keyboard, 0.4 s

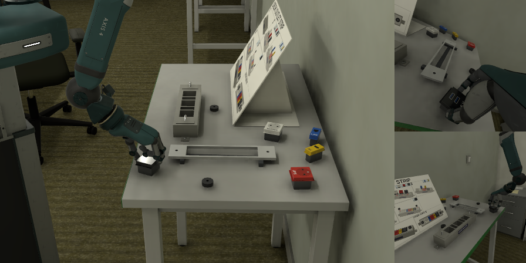R -130 646 1043, 9 96 26, 95 0 -31, 28, tips 15 16 125, 15 74 125, 6 44 74. Base. Camera 1536, -1 48 88, 100 2 0

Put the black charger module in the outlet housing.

> d17 r28 s7 e1 l5 x17 thumb 1 8 -2 index 2 -8 -2 middle 0 0 -4
